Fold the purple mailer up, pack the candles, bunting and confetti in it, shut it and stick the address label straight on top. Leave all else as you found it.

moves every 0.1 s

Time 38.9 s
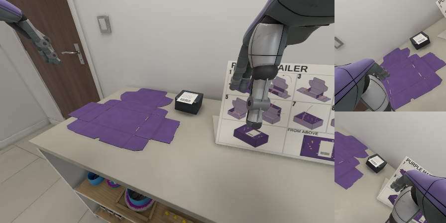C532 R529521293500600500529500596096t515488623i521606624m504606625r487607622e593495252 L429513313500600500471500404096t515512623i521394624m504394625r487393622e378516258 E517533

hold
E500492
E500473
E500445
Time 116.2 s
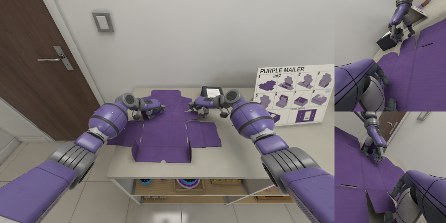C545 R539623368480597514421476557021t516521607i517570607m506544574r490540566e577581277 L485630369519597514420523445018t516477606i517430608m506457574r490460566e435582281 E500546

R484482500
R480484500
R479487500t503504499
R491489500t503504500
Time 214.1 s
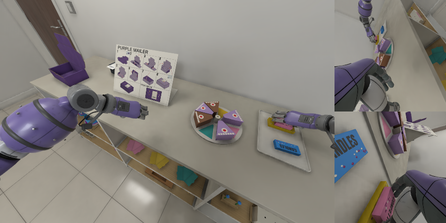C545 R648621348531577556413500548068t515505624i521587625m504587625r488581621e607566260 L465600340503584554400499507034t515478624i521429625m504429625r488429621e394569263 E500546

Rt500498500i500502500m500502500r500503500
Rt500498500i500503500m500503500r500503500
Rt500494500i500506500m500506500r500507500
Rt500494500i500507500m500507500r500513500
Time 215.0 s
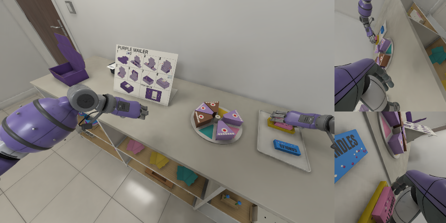C545 R648621348531577556413500549083t515498624i521596625m504595625r487596621e607566260 L465600340503584554400499507034t515478624i521429625m504429625r488429621e394569263 E500546

R500479499499502500500t500502500i500497500m500497500r500496500
R499480496498507503500t500508500i500491500m500495500r500494500
R498487493498513507500t500510500i500495500m500495500
R496493490498516508500t500504500i500495500m500495500r500494500e509505470
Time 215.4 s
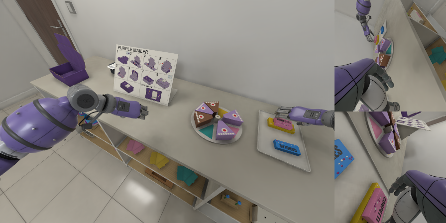C545 R648613346533580551418497558071t515504625i521589625m504591625r488591621e610568252 L465600340503584554400499507034t515478624i521429625m504429625r488429621e394569263 E500546

R494496487497517508500t500504500i500496500m500495500r500495500
R493499486497516509500t499500500i500499500m501500500
R494501487498516509500t500506500i500497500m500499500
R494501489498516508500t500501500i500499500m500498500
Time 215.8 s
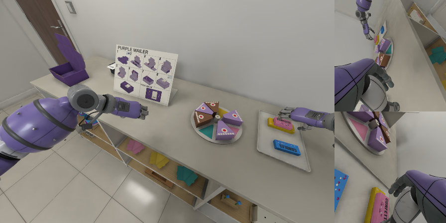C545 R645613340534586539436490577066t515507625i521587625m504589625r488587621e614569239 L465600340503584554400499507034t515478624i521429625m504429625r488429621e394569263 E500546

R494501489497517509500t500502500i500498500m500498500
R495500490497517509500t500506500i500495500m500496500
R495500491497516508500t500499500i500499500m500499500
R495500492497517509500t500499500i500501500
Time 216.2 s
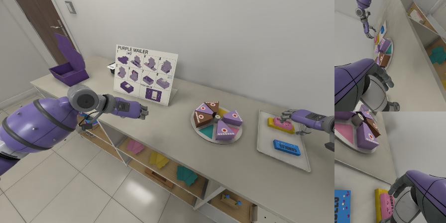C545 R642613335531591527459488591057t515512625i521583625m504585625r488586621e616568232 L465600340503584554400499507034t515478624i521429625m504429625r488429621e394569263 E500546

R496499492497517509500
R496498492497516508500
R496498492497516509500
R496498491498517509500
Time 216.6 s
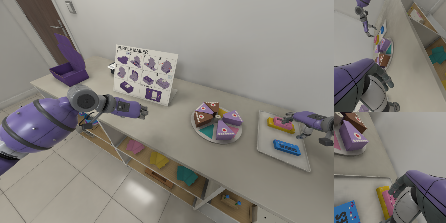C545 R640613331524596515485488598062t515509625i521585625m504585625r488586621e616567229 L465600340503584554400499507034t515478624i521429625m504429625r488429621e394569263 E500546

R495497490498517509500
R495497489497516509500
R495496488497516509500
R494496486497516509500
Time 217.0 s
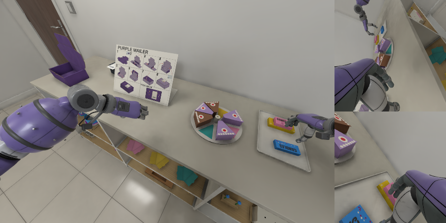C545 R638611326514599507511491599062t515509625i521585625m504585625r488586621e616569226 L465600340503584554400499507034t515478624i521429625m504429625r488429621e394569263 E500546

R494498483497517509500
R494502482497517509500
R495505483497515508500
R497504490498509505500
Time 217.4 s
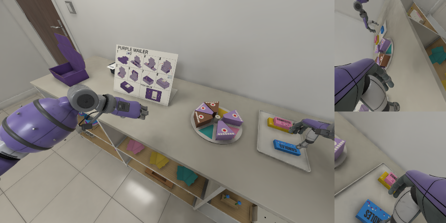C545 R635612318501600501536499593062t515509625i521585625m504585625r488586621e614572222 L465600340503584554400499507034t515478624i521429625m504429625r488429621e394569263 E500546

hold
hold
hold
R499517500
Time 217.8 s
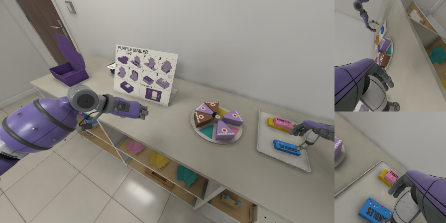C545 R635612317500600500539500592062t515509625i521585625m504585625r488586621e614572221 L465600340503584554400499507034t515478624i521429625m504429625r488429621e394569263 E500546

R499533499
R499533499
R500525500
R500512500
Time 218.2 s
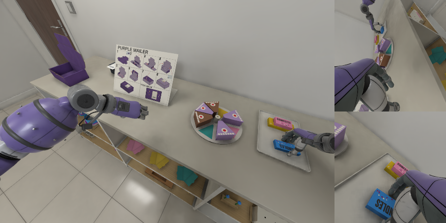C545 R634626317500600500539500592062t515509625i521585625m504585625r488586621e610577221 L465600340503584554400499507034t515478624i521429625m504429625r488429621e394569263 E500546

hold
R500500500
Rt500502500i500497500m500497500r500497500
Rt500504500i500495500m500495500r500495500
Ri500495500m500495500r500495500
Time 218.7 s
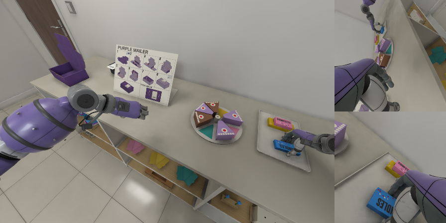C545 R634626317500600500539500592056t515511625i521582625m504582625r488583621e610577221 L465600340503584554400499507034t515478624i521429625m504429625r488429621e394569263 E500546

Rt500504500i500495500m500495500r500495500
Rt500504500i500495500m500495500r500495500
Ri500495500m500495500r500495500
Rt500504500i500495500m500495500r500495500
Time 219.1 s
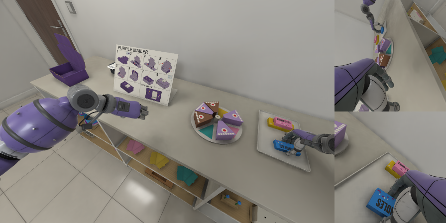C545 R634626317500600500539500592047t515515625i521577625m504577625r488578621e610577221 L465600340503584554400499507034t515478624i521429625m504429625r488429621e394569263 E500546

Rt500504500i500495500m500495500r500495500
Rt500504500i500495500m500495500r500495500
Rt500501500i500499500m500499500r500495500
Rt500505499i500498499r500495500
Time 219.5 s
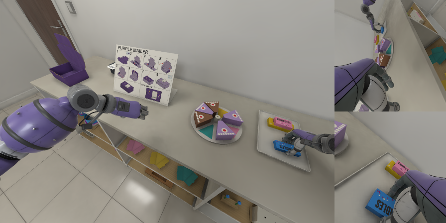C545 R634626317500600500539500592043t515515625i521573626m504573626r488572622e610577221 L465600340503584554400499507034t515478624i521429625m504429625r488429621e394569263 E500546

Rt500510498i500496499m500499499r500499500
Rt501514498i500494499m500497499r500499500
Rt500513498
Ri500493499m500496499
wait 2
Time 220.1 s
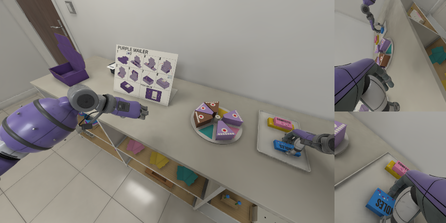C545 R634626317500600500539500592041t516518624i521573625m504573625r487572622e610577221 L465600340503584554400499507034t515478624i521429625m504429625r488429621e394569263 E500546

R500488500r500498499
R501476502
R504470509500501500500
R509470520500502500500
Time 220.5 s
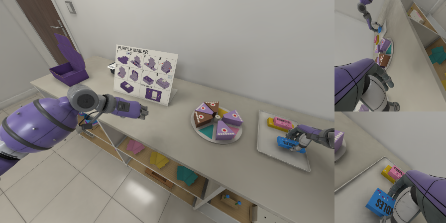C545 R635617319500600500539500592041t516518624i521573625m504573625r487572621e612574223 L465600340503584554400499507034t515478624i521429625m504429625r488429621e394569263 E500546

R514481531500503500500
R517495539500504500500
R518499543500504500500
R518501542500504500500
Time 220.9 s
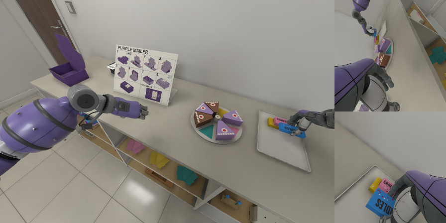C545 R641613332500600500544500590041t516518624i521573625m504573625r487572621e613570241 L465600340503584554400499507034t515478624i521429625m504429625r488429621e394569263 E500546

R516501539501504499500
R513501533501503499500
R507501519
R502500507t498512498
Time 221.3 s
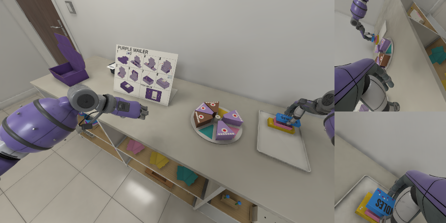C545 R648613348499600500548500588041t516518624i521573625m504573625r487572621e608568258 L465600340503584554400499507034t515478624i521429625m504429625r488429621e394569263 E500546

hold
hold
hold
hold
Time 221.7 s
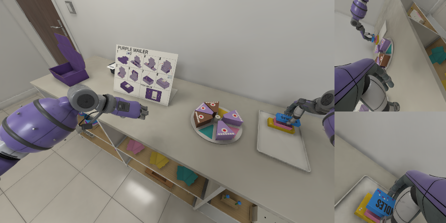C545 R648613348500600500548500588041t514517624i521573625m504573625r487573621e608568258 L465600340503584554400499507034t515478624i521429625m504429625r488429621e394569263 E500546

R500504501500499500500
R500508502
R500509502500499500500
R500507501t500509499i500495499m500498500r500499500
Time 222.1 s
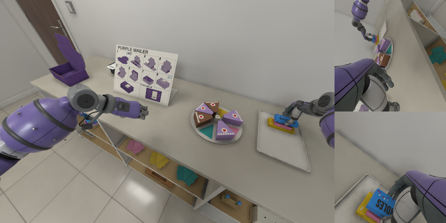C545 R648616349500600500547500588041t514517624i521573625m504573625r487573621e607568259 L465600340503584554400499507034t515478624i521429625m504429625r488429621e394569263 E500546

R500504500t500503500i500498500m500499500
Rt500499500i500501500m500501500r500501500
Rt500499500i500502500m500501500r500501500
Rt500499500i500502500m500502500r500502500
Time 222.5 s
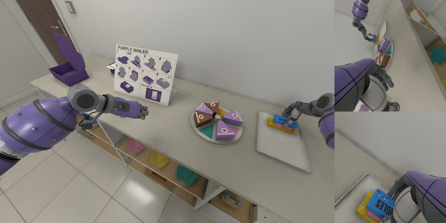C545 R648616349500600500547500588044t514515624i521574625m504574625r487574621e606568259 L465600340503584554400499507034t515478624i521429625m504429625r488429621e394569263 E500546

Rt500498500i500503500m500503500r500503500
Rt500495500i500506500m500507500r500507500
Rt500490500i500511500m500512500r500512500
Rt500488500i500514500m500514500r500515500
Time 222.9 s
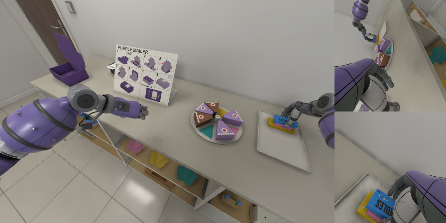C545 R648616349500600500547500588055t514511625i521580625m504581625r487581622e606568259 L465600340503584554400499507034t515478624i521429625m504429625r488429621e394569263 E500546

Rt501492500m500510500
hold
hold
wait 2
R500510500
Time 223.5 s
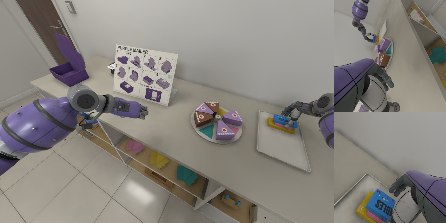C545 R648616349500600500547500588073t515503625i521591625m504591625r487591621e606568259 L465600340503584554400499507034t515478624i521429625m504429625r488429621e394569263 E500546

R500520500500501500500
R500523499
R501519499500501500500
R500511500
